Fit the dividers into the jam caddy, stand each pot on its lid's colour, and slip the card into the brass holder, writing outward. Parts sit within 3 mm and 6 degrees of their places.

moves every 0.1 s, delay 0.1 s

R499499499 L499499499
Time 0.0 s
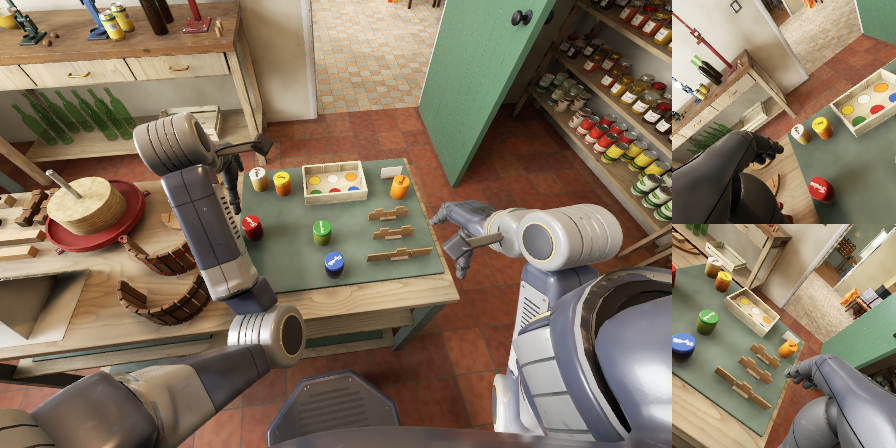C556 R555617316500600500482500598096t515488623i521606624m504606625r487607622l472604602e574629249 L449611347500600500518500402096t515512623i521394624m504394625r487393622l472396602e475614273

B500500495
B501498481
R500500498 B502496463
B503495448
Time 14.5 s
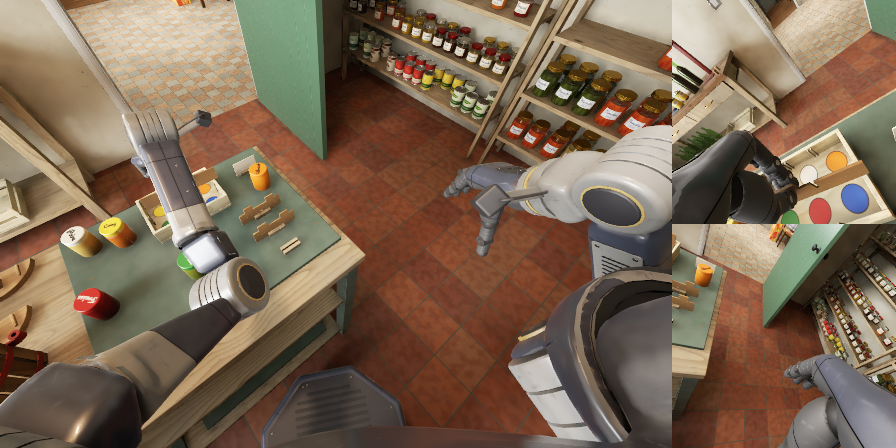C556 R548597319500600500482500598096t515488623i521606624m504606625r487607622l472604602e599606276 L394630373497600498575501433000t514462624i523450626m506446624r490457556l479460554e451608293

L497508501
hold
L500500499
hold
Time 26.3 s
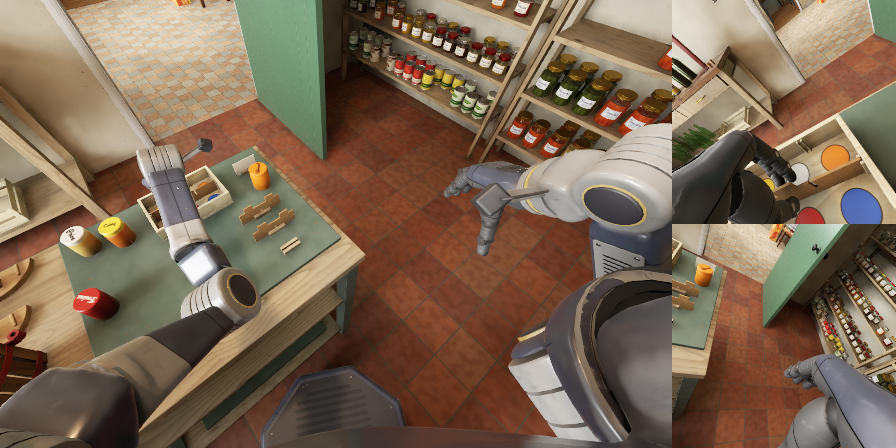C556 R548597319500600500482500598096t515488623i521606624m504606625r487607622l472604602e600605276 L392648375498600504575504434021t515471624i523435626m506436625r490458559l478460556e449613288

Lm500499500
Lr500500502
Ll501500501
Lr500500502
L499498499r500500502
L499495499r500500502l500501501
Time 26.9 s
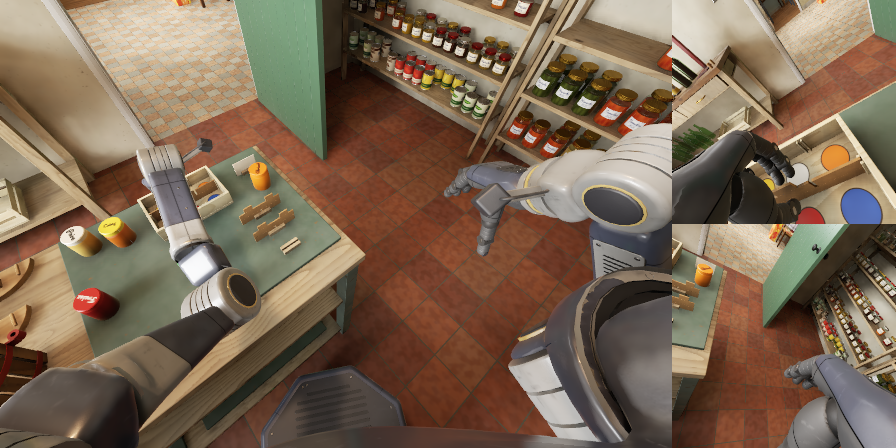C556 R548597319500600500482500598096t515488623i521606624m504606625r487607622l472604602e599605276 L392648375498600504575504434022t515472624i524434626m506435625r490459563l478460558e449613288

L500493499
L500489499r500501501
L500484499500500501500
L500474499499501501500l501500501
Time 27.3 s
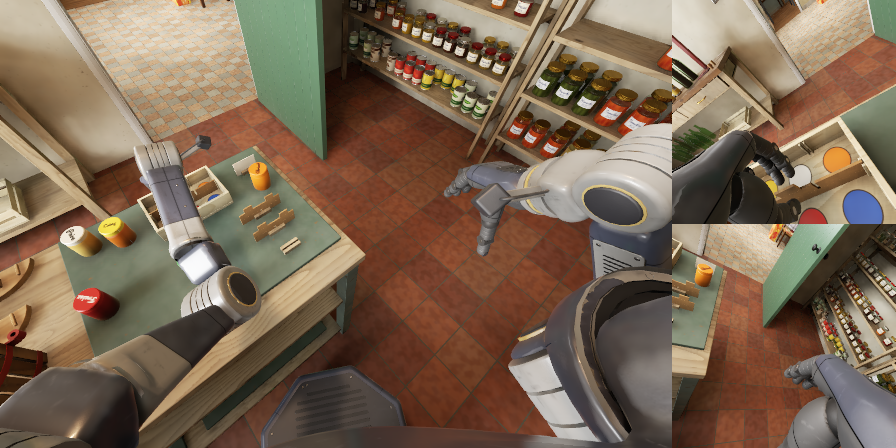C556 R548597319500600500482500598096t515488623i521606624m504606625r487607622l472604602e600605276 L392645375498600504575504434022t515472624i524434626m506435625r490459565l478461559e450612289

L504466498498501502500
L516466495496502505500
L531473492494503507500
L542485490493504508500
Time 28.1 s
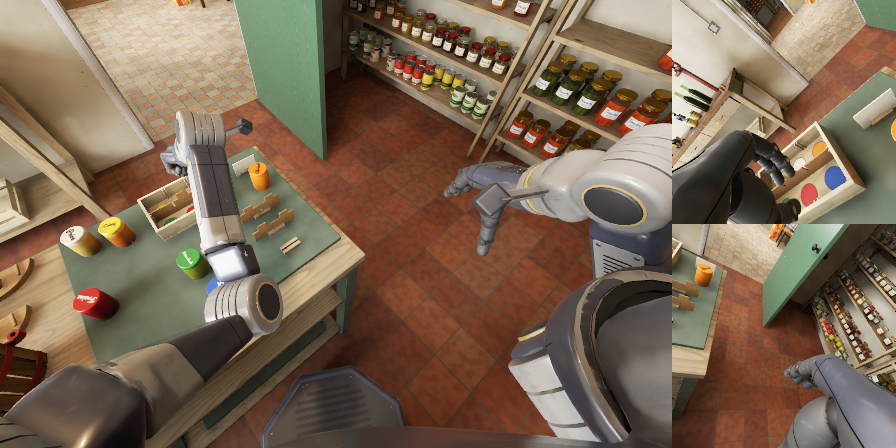C556 R548597319500600500482500598096t515488623i521606624m504606625r487607622l472604602e599605276 L417629369478597491568508427022t515472624i524434626m506435625r490460566l479461560e462613284

L546505488492504508500
L538513490493504507500
L527521493495503506500
L515521496497502503500
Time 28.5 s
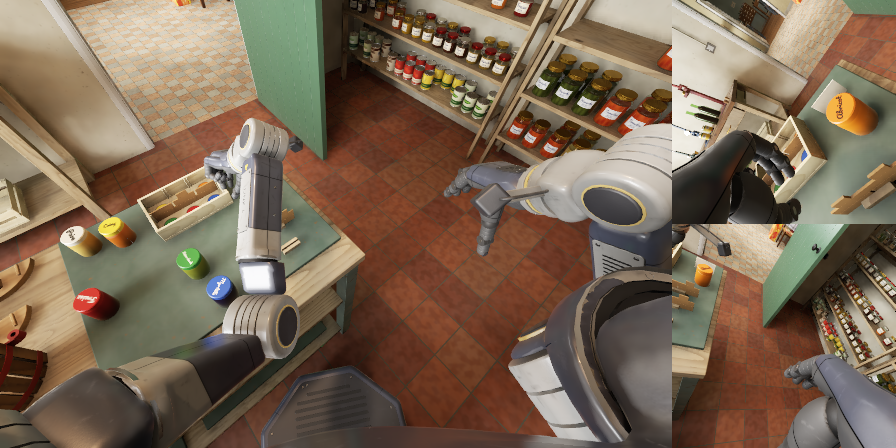C556 R548597319500600500483500598096t515488623i521606624m504606625r487607622l472604602e599605276 L435633364466592482562508422022t515472624i524434626m506435625r490460566l479461560e467616279

L505516498498501501500
L500508499
hold
hold
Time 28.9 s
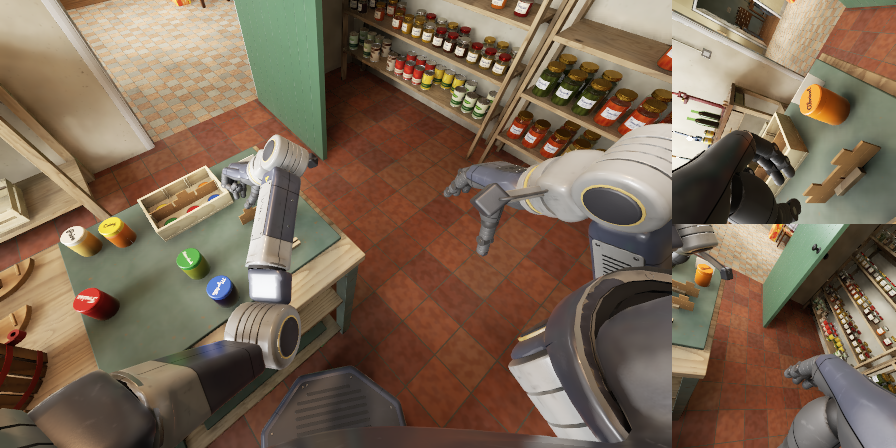C556 R548597319500600500482500598096t515488623i521606624m504606625r487607622l472604602e599605276 L438639364463591480561508421022t515472624i524434626m506435625r490460566l479461560e466616278

hold
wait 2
L499498499
hold
hold
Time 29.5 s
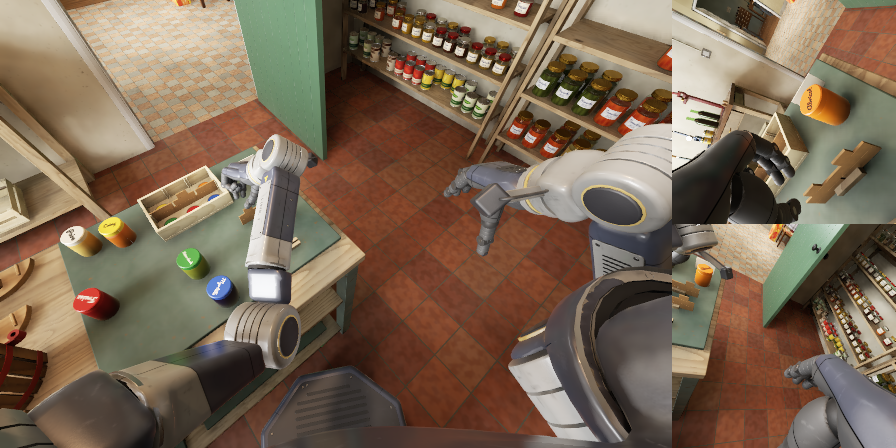C556 R548597319500600500482500598096t515488623i521606624m504606625r487607622l472604602e599605276 L438638364463591480561507421022t515472624i524434626m506435625r490460566l479461560e467616278

hold
L499506499
L499513499
L499519499
L500521499501500501500
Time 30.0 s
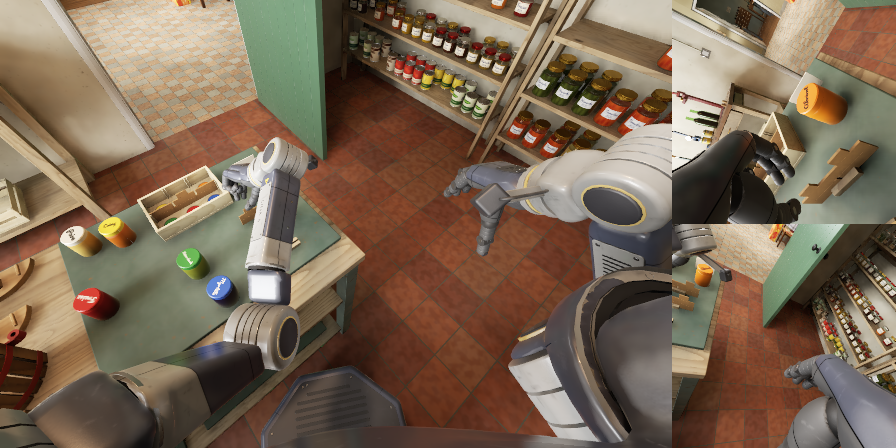C556 R548597319500600500482500598096t515488623i521606624m504606625r487607622l472604602e599605276 L437641364463591480561507421022t515472624i524434626m506435625r490460566l479461560e466617277

L500519499
L500514499
L499507499
hold
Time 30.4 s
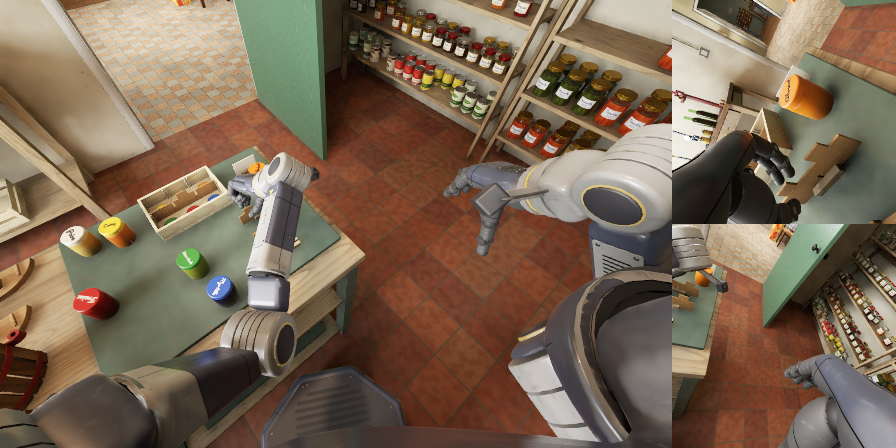C556 R548597319500600500482500598096t515488623i521606624m504606625r487607622l472604602e599605276 L438650364462591481561509421022t515472624i524434626m506435625r490460566l479461560e465619275

hold
Lt500495500i500505500m500504500
Li500506500m500505500
Lt500495500i500506500m500505500
Lt500495500i500506500m500505500
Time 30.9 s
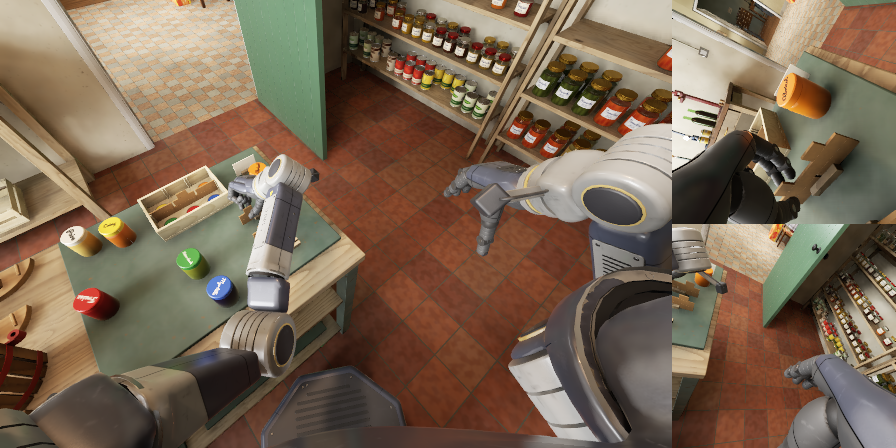C556 R548597319500600500482500598096t515488623i521606624m504606625r487607622l472604602e599605276 L438650364463591481561509421015t515468624i524438626m506438625r490460566l479461560e465619275

Lt500495500i500506500m500505500
Lt500495500i500507500m500505500
Lt500495500i500507500m500505500
Lt500495500m500505500
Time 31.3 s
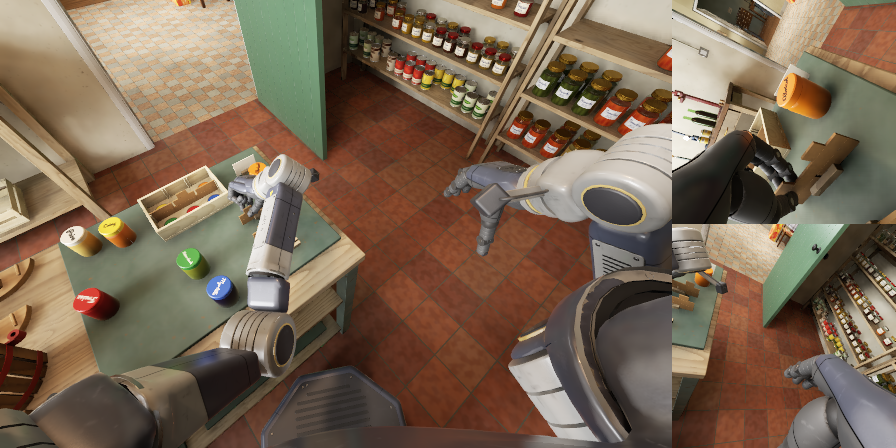C556 R548597319500600500482500598096t515488623i521606624m504606625r487607622l472604602e599605276 L438650364463591481561509421002t515462625i524446626m506444626r490460566l479461560e465619275

Lt500498499i499503499m500501499
Lt501493497i498505498m500502498r500499499l500500499
Lt501489495i498506497m500503497r500500497l500500497
Lt502488496i498507497m500504498
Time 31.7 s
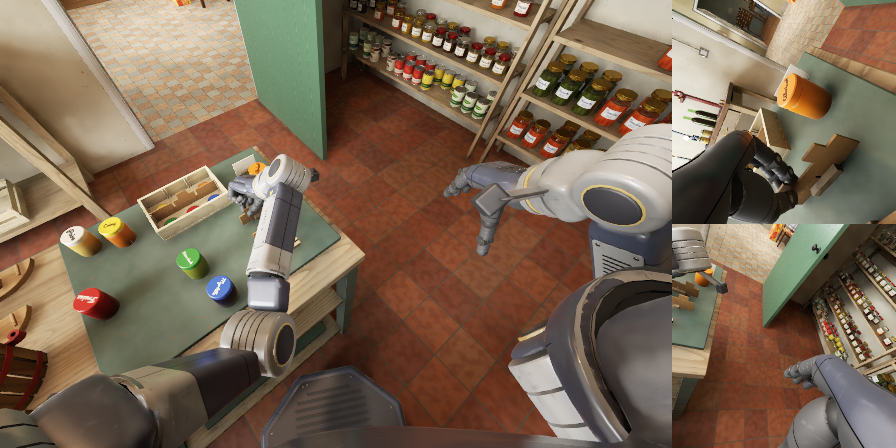C556 R548597319500600500482500598096t515488623i521606624m504606625r487607622l472604602e599605276 L438650364463591481561509421000t515461624i524447626m506446625r490460565l479461559e465619275

L499499498r500500497l501500497
L499495498r500500497l501499498
L500490499t501489496l501499498
L500483500r500500497l500500498
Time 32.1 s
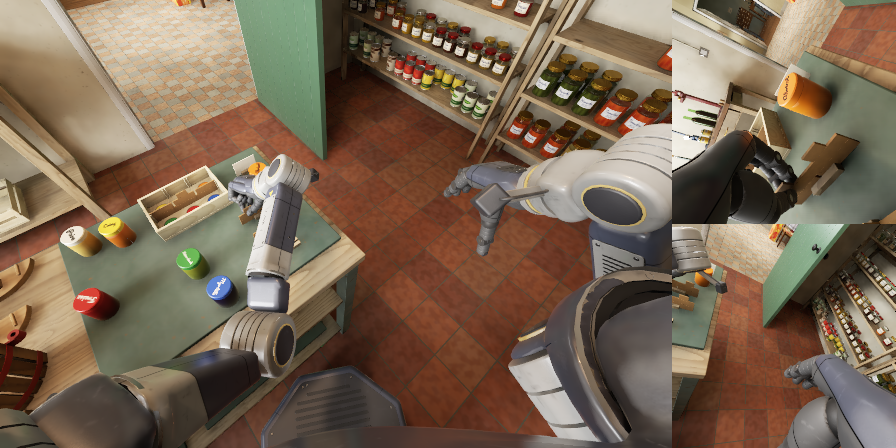C556 R548597319500600500482500598096t515488623i521606624m504606625r487607622l472604602e599605276 L437649364463591481561509421000t515461624i524447626m506447625r490460562l479460556e465619275

L499478499
L499481499r500499497l500500498
L499487499
L499493499l500499498
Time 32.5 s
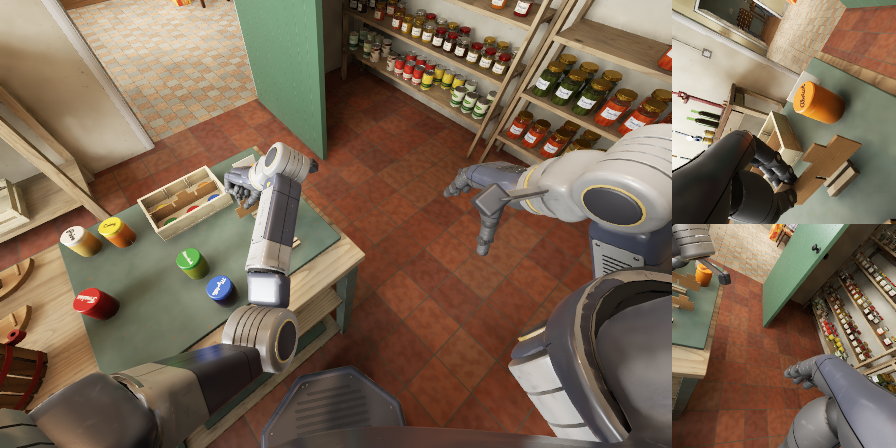C556 R548597319500600500482500598096t515488623i521606624m504606625r487607622l472604602e599605276 L438641364463591481561509421000t515460624i524448626m506446625r490460558l479460553e466617277

hold
Lr499499499
hold
Lr500499499l500499499
hold
Lr500499499l501500502
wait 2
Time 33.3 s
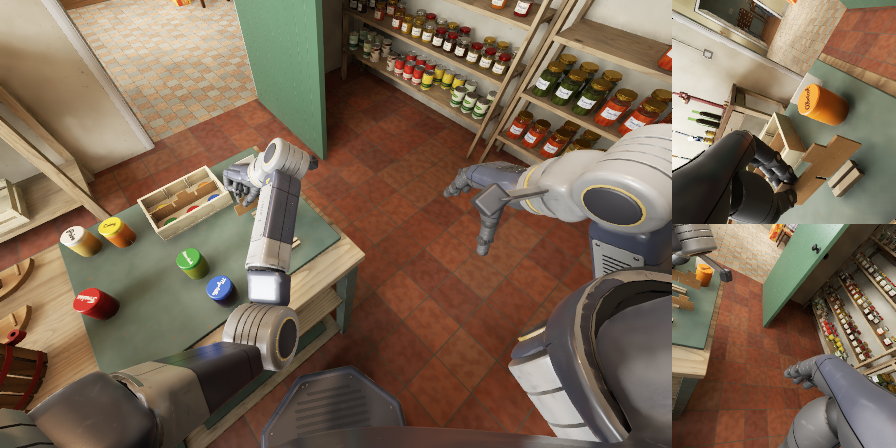C556 R548597319500600500482500598096t515488623i521606624m504606625r487607622l472604602e599605276 L438640364463591481561509421000t515460624i524448626m506446625r490458556l479459553e466617277

hold
Ll501501501
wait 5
L499492499500503500500e504498500
L498485499500506500500
L493479499500510500500
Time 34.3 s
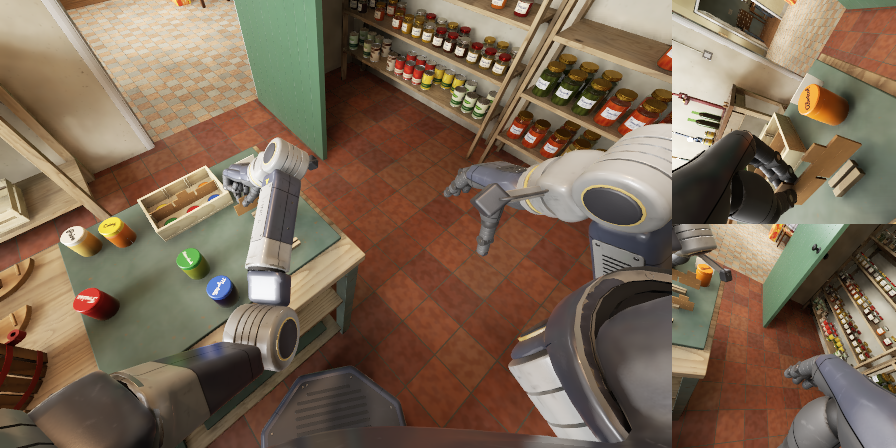C556 R548597319500600500482500598096t515488623i521606624m504606625r487607622l472604602e599605276 L437639364462591481560509420000t515460624i524448626m506446625r490458556l479460554e466617277

L488478500501514501500
L482482501501517501500
L478488501501518501500
L475493502501519501500
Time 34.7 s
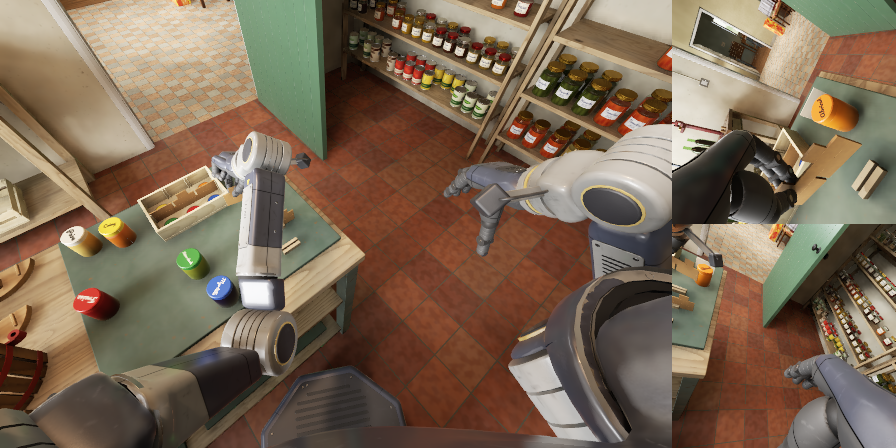C556 R548597319500600500482500598096t515488623i521606624m504606625r487607622l472604602e599605276 L431630365458590491539510409000t515460624i524448626m506446625r490458556l479460554e463620275

L473497503501519501500
L472499503501518501500
L472500502500518501500
L473500502500519501500
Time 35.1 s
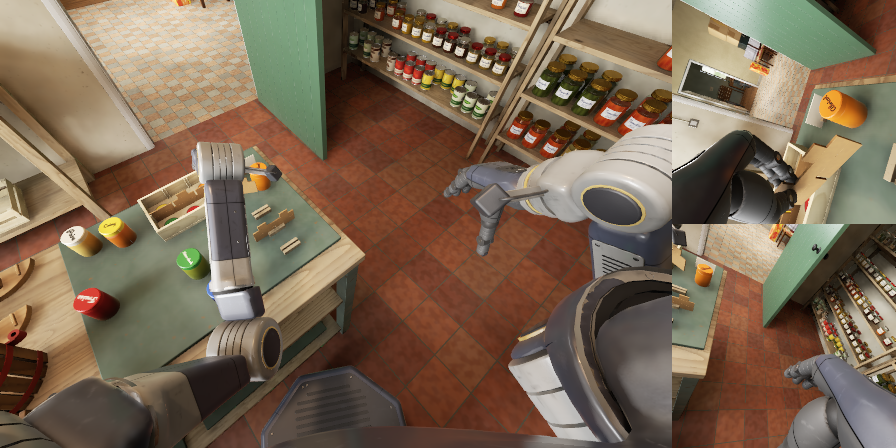C556 R548597319500600500482500598096t515488623i521606624m504606625r487607622l472604602e599605276 L420628367456590505512511401000t515460624i524448626m506446625r490458556l479460554e456623273

L472500502501519501500
L472499502501518501500
L472499503501518501500
L472500503501519500500
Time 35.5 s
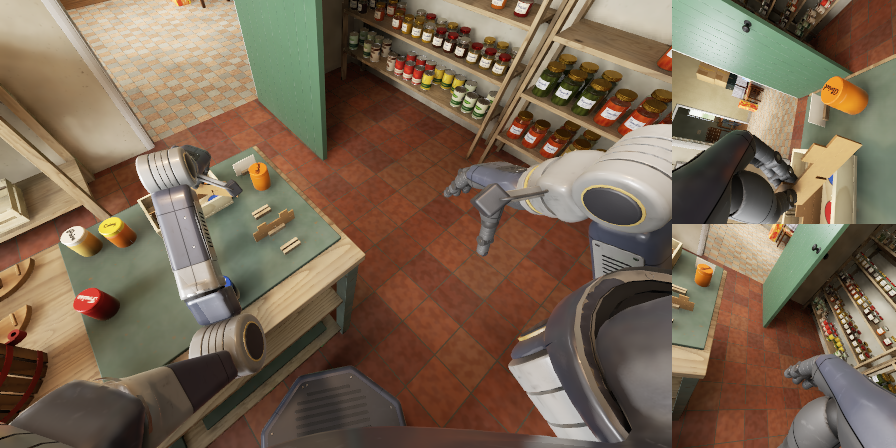C556 R548597319500600500482500598096t515488623i521606624m504606625r487607622l472604602e599605276 L408628369458589517484511402000t515460624i524448626m506446625r490458556l479460554e449623275

L472500503501519500500
L472499503501519501500
L472500503501519501500
L472500503501519501500e477486518
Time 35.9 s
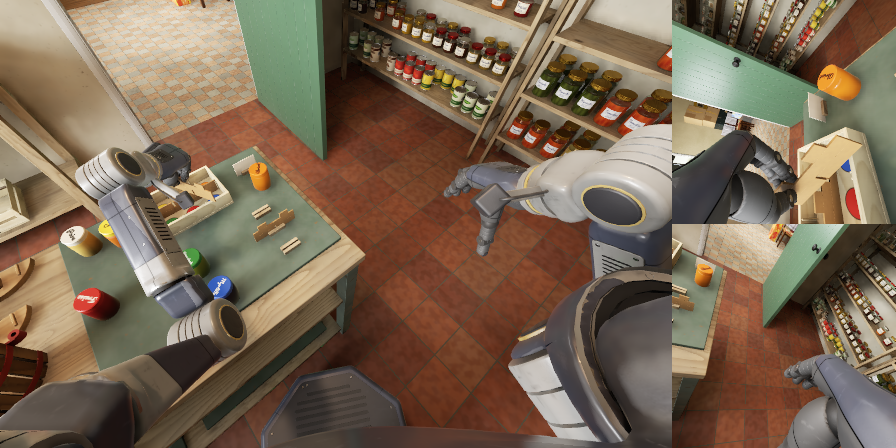C556 R548597319500600500482500598096t515488623i521606624m504606625r487607622l472604602e599605276 L396628372464588530457512411000t515460624i524448626m506446625r490458556l479460554e439620281

L472500503501518501500
L474502502501518501500
L477506501500518501500
L484509501500515501500
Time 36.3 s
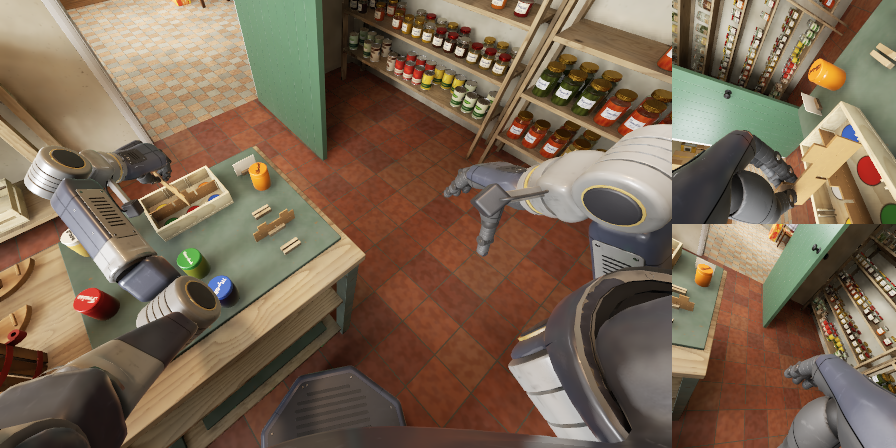C556 R548597319500600500482500598096t515488623i521606624m504606625r487607622l472604602e599605276 L386629373471588539436513424000t515460624i524448626m506446625r490458556l479460554e431615286

L492511500501511501500
L497507499501506501500
hold
hold
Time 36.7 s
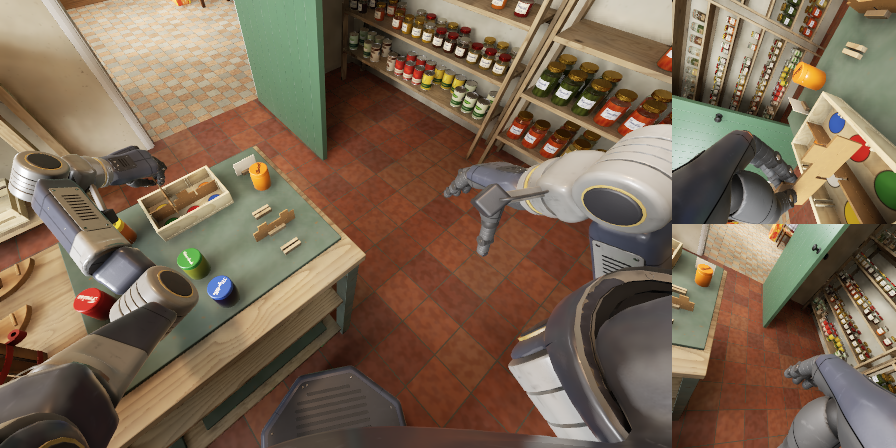C556 R549597319500600500482500598096t515488623i521606624m504606625r487607622l472604602e600605276 L381633374477587544424512436000t515460624i524448626m506446625r490458556l479460554e424611288

hold
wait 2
L501500499
hold
hold
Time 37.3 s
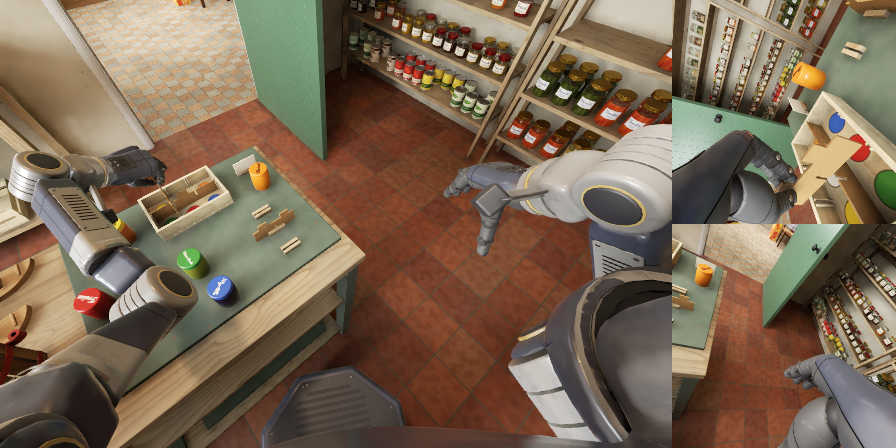C556 R548597319500600500482500598096t515488623i521606624m504606625r487607622l472604602e600605276 L382633374477587544424512436000t515460624i524448626m506446625r490458556l479460554e424612288

hold
L500502500
L500505500
L500506501
L500505501
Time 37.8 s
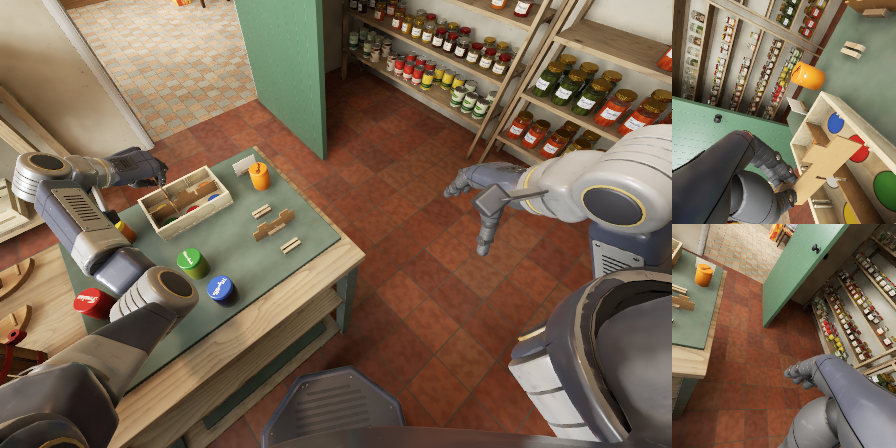C556 R548597319500600500482500598096t515488623i521606624m504606625r487607622l472604602e600605276 L382635375477587544424512436000t515460624i524448626m506446625r490458556l479460554e424612288

hold
hold
hold
L499501499
L499502499
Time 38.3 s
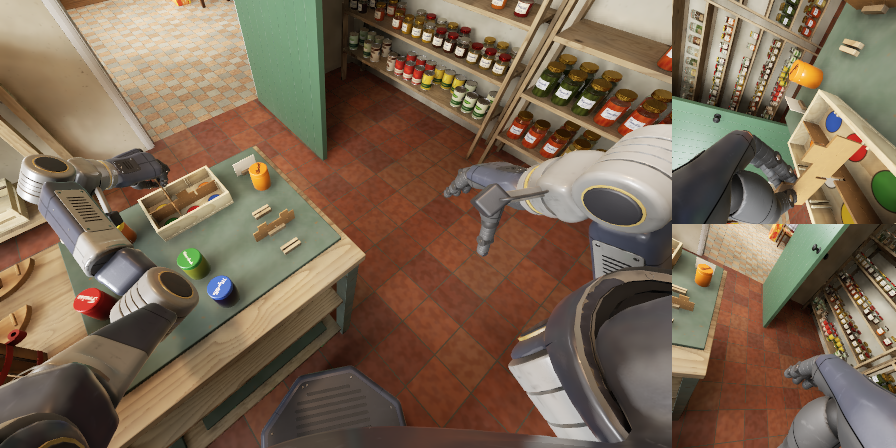C556 R548597319500600500482500598096t515488623i521606624m504606625r487607622l472604602e600605276 L382636375477587544424512436000t515460624i524448626m506446625r490458556l479460554e424612288

L500503499
L500503499
L500503499
L500502499
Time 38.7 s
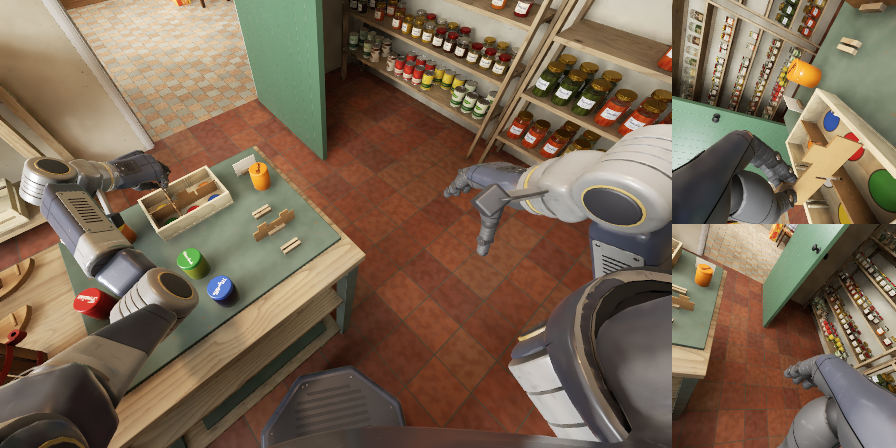C556 R548597319500600500482500598096t515488623i521606624m504606625r487607622l472604602e600605276 L382637375477587544424512436000t515460624i524448626m506446625r490458556l479460554e424612288

L500501499
hold
hold
L500501499501500501500
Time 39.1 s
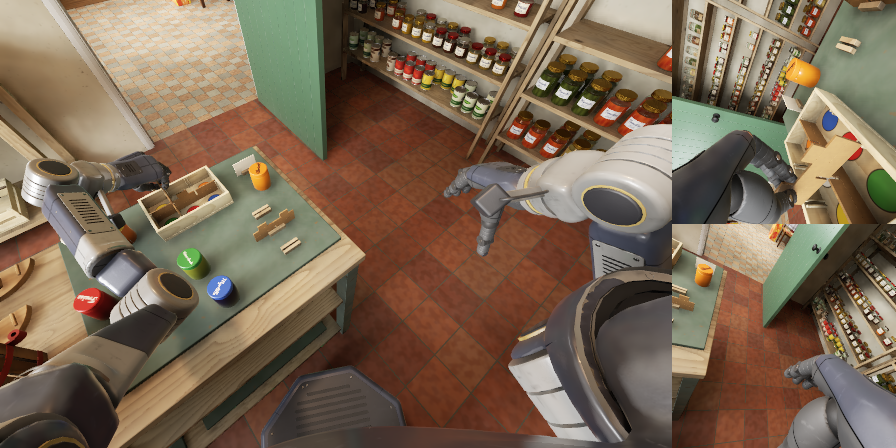C556 R548597319500600500482500598096t515488623i521606624m504606625r487607622l472604602e600605276 L382638375477587544424512436000t515460624i524448626m506446625r490458556l479460554e424612287

L501503498502500502500
L501503498503500502500
L501503498503500502500
L501504499
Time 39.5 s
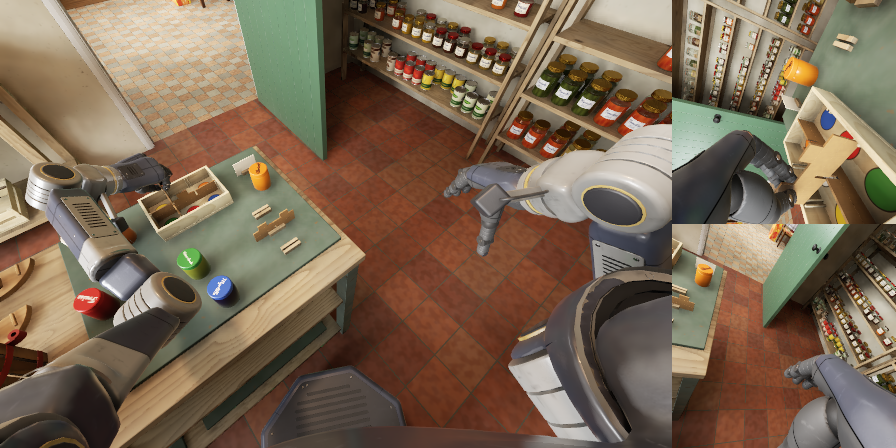C556 R549597319500600500482500598096t515488623i521606624m504606625r487607622l472604602e600605276 L382639375475585546424512436000t515460624i524448626m506446625r490458556l479460554e426614286

L501505499
hold
hold
hold
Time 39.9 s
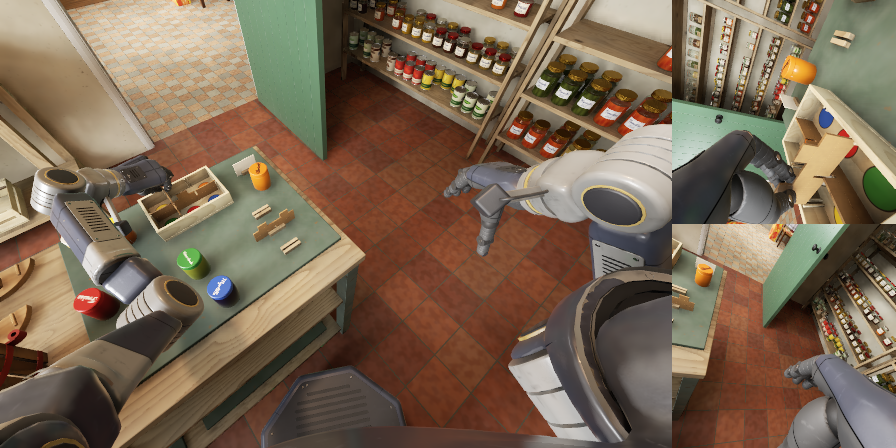C556 R548597319500600500482500598096t515488623i521606624m504606625r487607622l472604602e600605276 L382640375474584547424512436000t514460624i524448626m506446625r490458556l479460554e426615285

Lt501495498i499503499m500502499l500500501
Lt499500500i500501500m500501500l500500501
Lt500501500i500498500m500498500l501500500
Lt500502500i500497500m500497500l501500500
Lt501503500i500496500m500496500
L500499499501500500500t501507500i500491500m500493500r500501502l500500501
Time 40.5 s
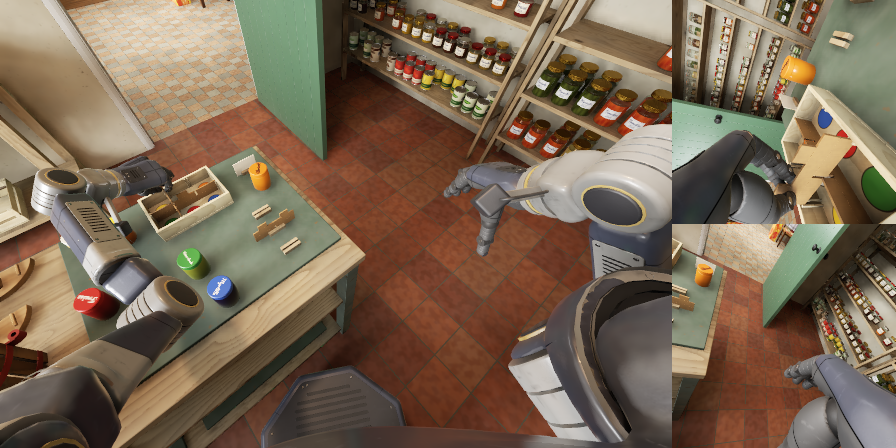C556 R548597319500600500482500598096t515488623i521606624m504606625r487607622l472604602e600605276 L382641375474584547424512436003t513463624i524445626m506444625r490458556l479460554e426615285

Lt501506500r500503503l500501502
Lr500502506l500501504
Lr500501504l500501504
Lr500500503l501501502
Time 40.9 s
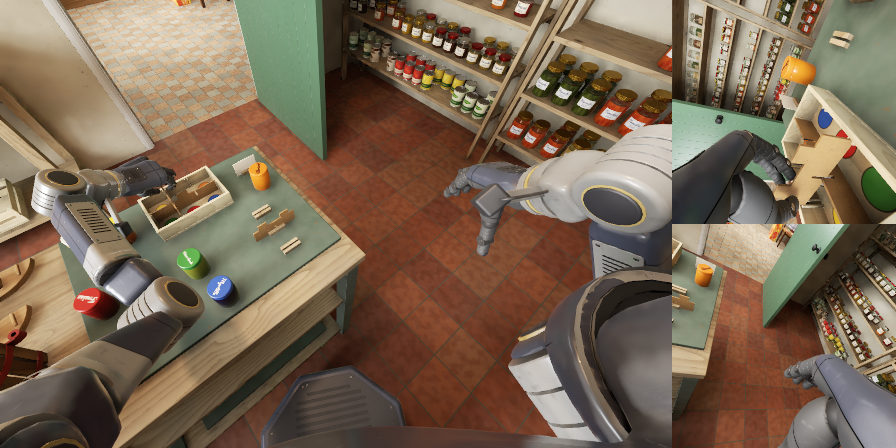C556 R548597319500600500482500598096t515488623i521606624m504606625r487607622l472604602e600605276 L382641375474584547424512437016t514469624i524437626m506438625r490460561l478461557e426615285

Lr500500502l501500502
Lr500500502
L500496498498501498500t501500500r500500502
L502493495494502495500r500500502
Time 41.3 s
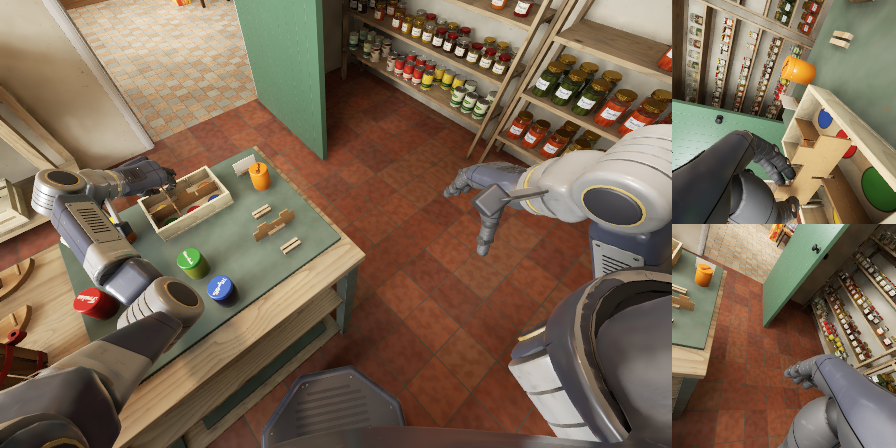C556 R548597319500600500482500598096t515488623i521606624m504606625r487607622l472604602e600605276 L382641375475584547424512437017t514469624i524437626m506437625r490460563l479461560e425614286

L504490492490502491500r500500502
L505488490487502488500
L505488490487503488500
L504490491489502490500
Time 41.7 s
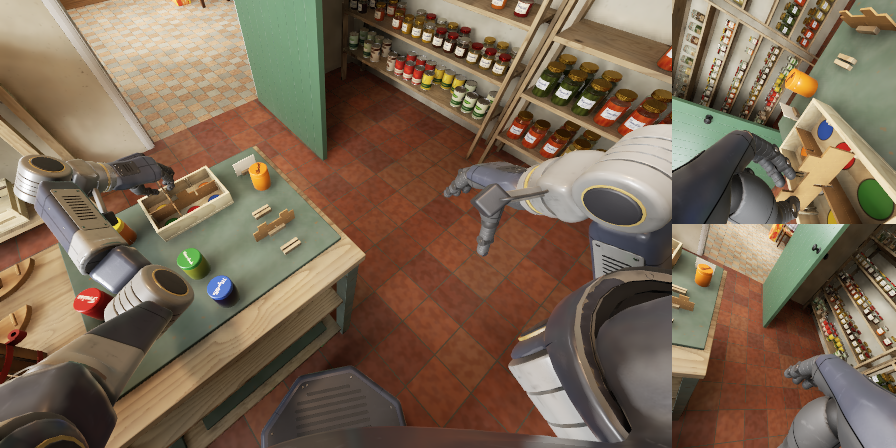C556 R548597319500600500482500598096t515488623i521606624m504606625r487607622l472604602e600605276 L384637371489594534423513437017t515469624i524437626m506437625r490460565l479461560e420608290

L503493493492501493500
hold
hold
hold
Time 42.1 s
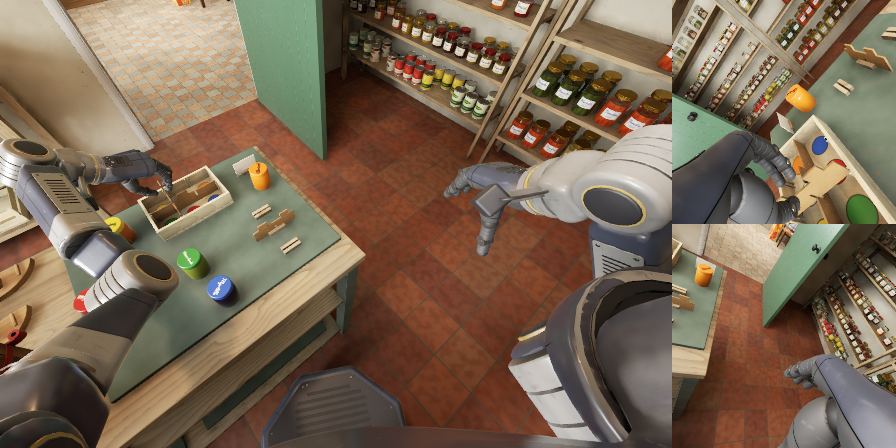C556 R549597319500600500482500598096t515488623i521606624m504606625r487607622l472604602e600605276 L386635369497597525423514437017t515469624i524437626m506437625r490460566l479461560e418605292

Lt500496500i500506499m500505500
L500501499
L500502500i500506500m500505500
L500502500t500497500i500504500m500505500
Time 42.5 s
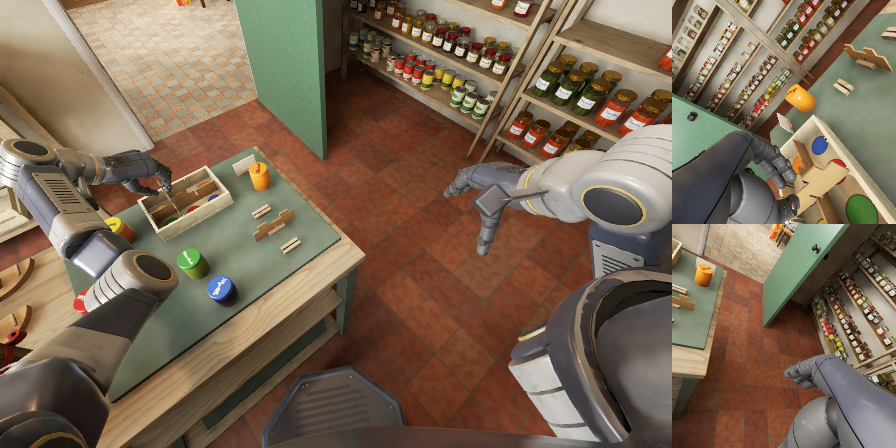C556 R548597319500600500482500598096t515488623i521606624m504606625r487607622l472604602e600605276 L386635369497597525423514437009t515466624i524442625m506442625r490460566l479461560e418605292

L500502499t500497500i500504500m500505500
L500502499t500497500i500505500m500505500
L500503499t500497500i500505500m500504500
L500504499t500497500
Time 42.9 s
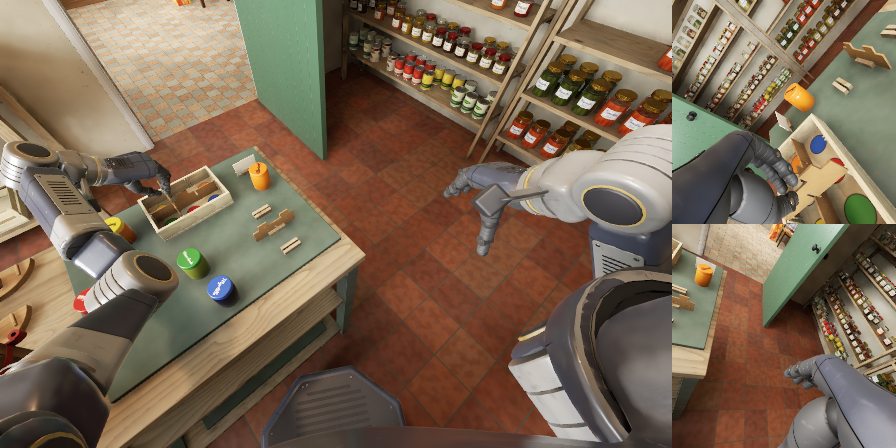C556 R548597319500600500482500598096t515488623i521606624m504606625r487607622l472604602e600605276 L386636369497597525423514437000t515463624i524447626m506447625r490460566l479461560e418605292

L500505499t500496501
L500505499
L501504499t500498500m500501500
L500505499t500491497i499504499m500505498r500500499l500500499
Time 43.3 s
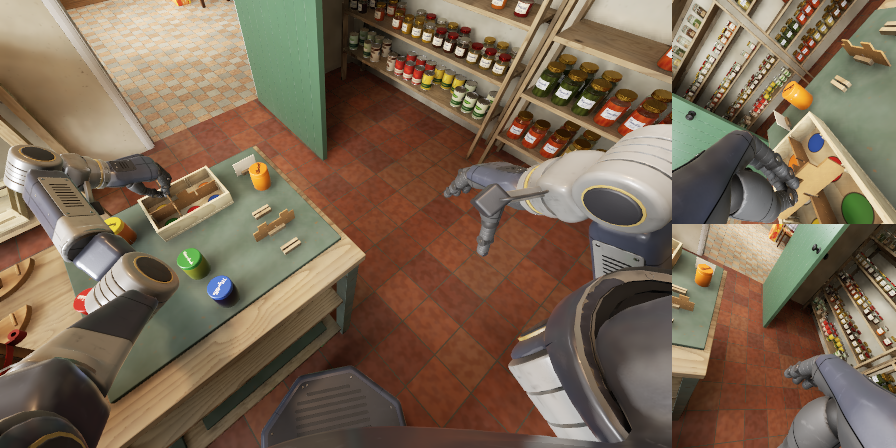C556 R549597319500600500482500598096t515488623i521606624m504606625r487607622l472604602e600605276 L386638369497597525424514437000t515460625i524450625m506449626r490460566l479461560e418606291

L500506499500501500500t501485493i498507497m499508496r500499498l500500497
L500507499t501488495i498505498m499506497r500500497l501500497
L500507499t500496499i499501499m500501499r500500497
L499507499t500497499r500500497l501500497
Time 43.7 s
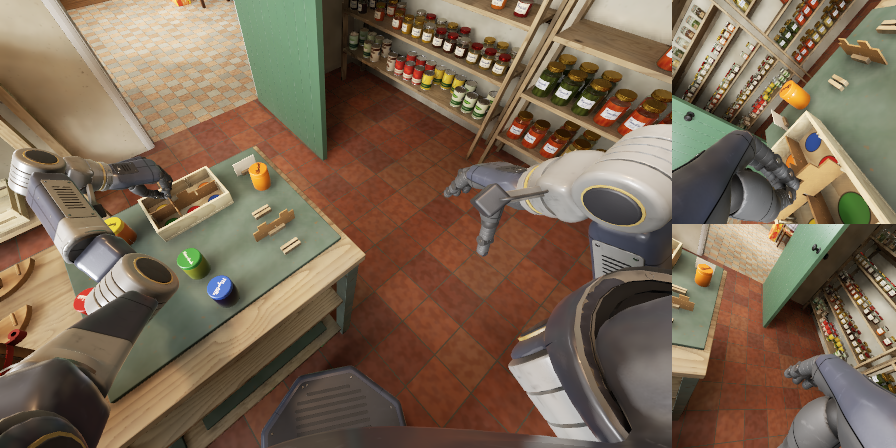C556 R548597319500600500482500598096t515488623i521606624m504606625r487607622l472604602e599605276 L386640369497597525423514438000t515457624i524451625m506451625r490460564l479461557e418606291

L499506499r500500497l500500498
L500506499r500499498l500499498
L500508499
L500510499l500499500
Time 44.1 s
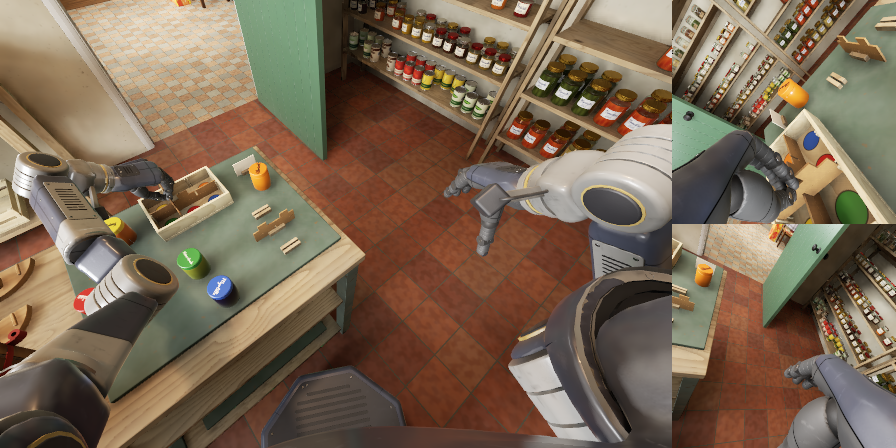C556 R548597319500600500482500598096t515488623i521606624m504606625r487607622l472604602e599605276 L386642369497597525423514438000t515459624i523451625m507450625r490460560l479461555e417606291

L499512499t500496499
L499514499m499501500
L499517498t500496499i500499501
L498501500500500500500t501491497i500501500m499503499r499500501
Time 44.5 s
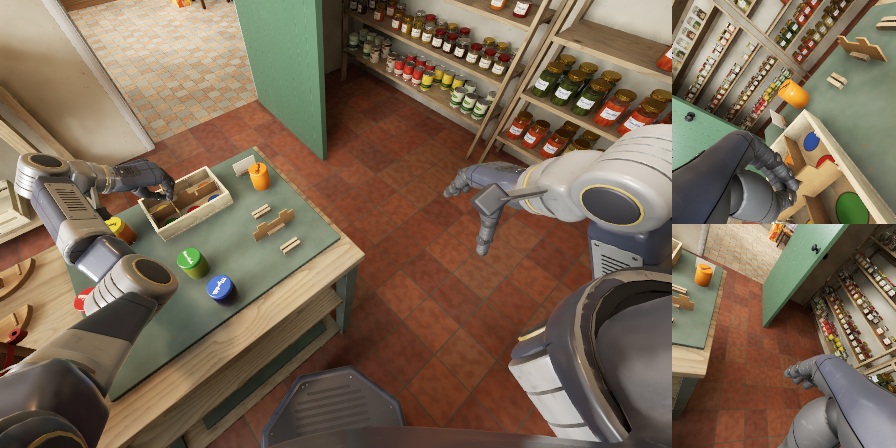C556 R554595318500600500482500598096t515488623i521606624m504606625r487607622l472604602e605604276 L391640368497596526423515438000t514460624i523452624m506451625r491459560l479460555e423605289

L498501499499500500500t503480492i498506498m500507496r499500500
Lt504472486i497512494m499512492r500499498l500500499
Lt504474487m499512493l500500498
Lr500499497
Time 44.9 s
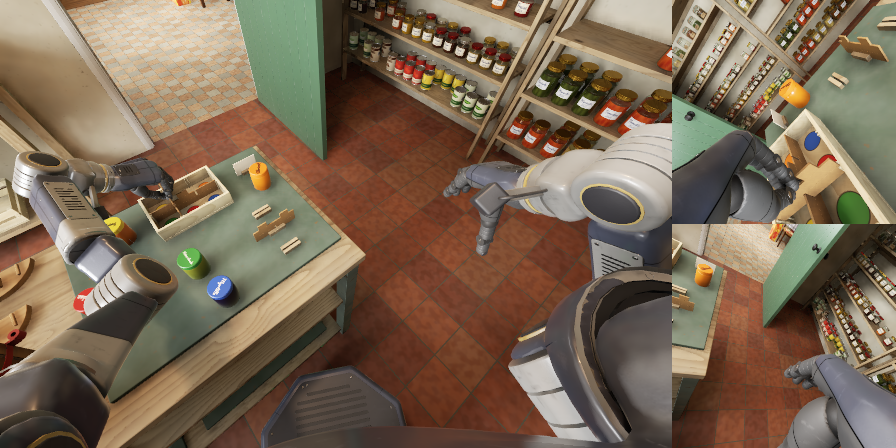C556 R548597319500600500482500598096t515488623i521606624m504606625r487607622l472604602e600605276 L386641370498597526423515438000t515456623i525452624m507451624r490459559l479460554e418606291

Li494511495m498513493l500499498
L499502497r500499498l500499498
L499501496499500501500
L499500495498500501500
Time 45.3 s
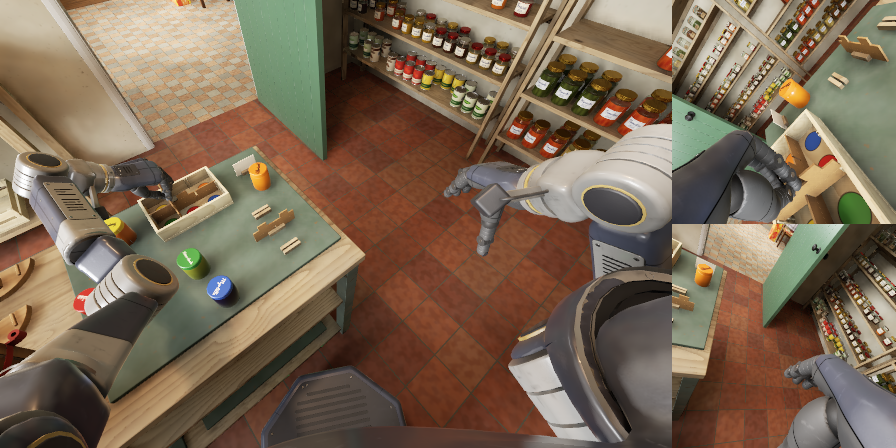C556 R548597319500600500482500598096t515488623i521606624m504606625r487607622l472604602e599605276 L385641369498597526423515438000t516454623i526453624m505454623r490458557l478459552e417607291

L498500494
L497500495
L497500496
L498501497
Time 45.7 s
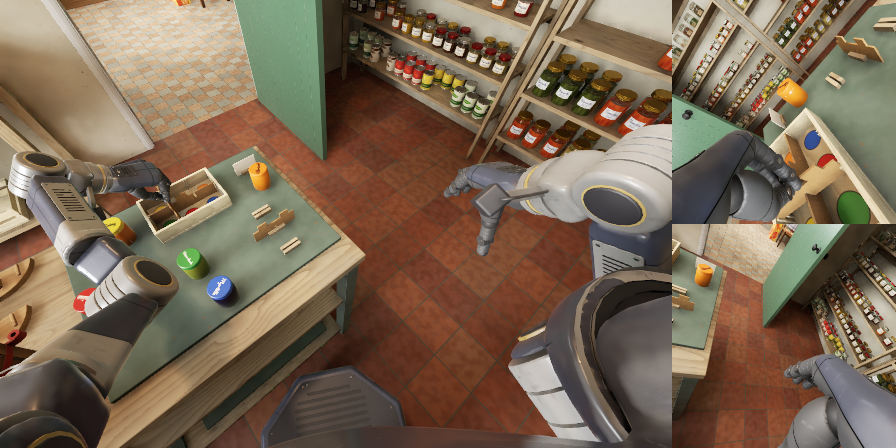C556 R548597319500600500482500598096t515488623i521606624m504606625r487607622l472604602e599605276 L385641368497597524423513437000t516452622i526453624m505455623r490457556l478459551e417607290

L498501497t502480490r499499499
L499501498
L501501500
L503501502
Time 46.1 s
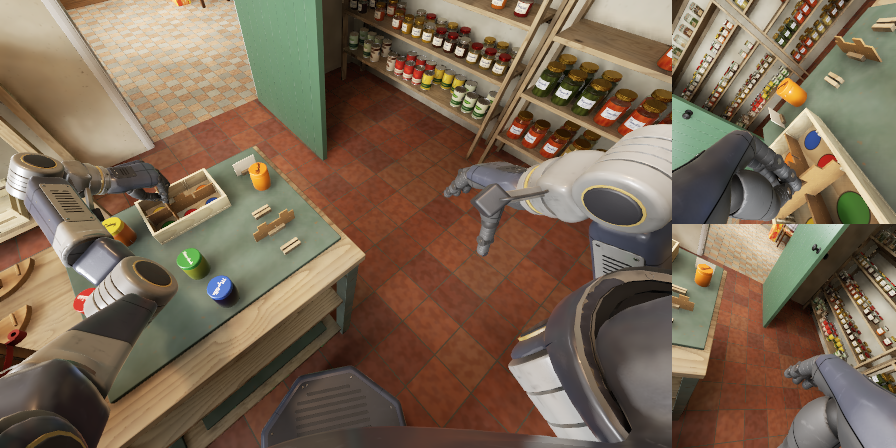C556 R548597319500600500482500598096t515488623i521606624m504606625r487607622l472604602e599605276 L384641367497597524423513437000t516452622i526453624m505455623r490457556l478459551e417607290

L504501503
L505501503t501491496i496505498m500502498
L505502503i496503498r500501501l501500501
Lt501491496r500501502
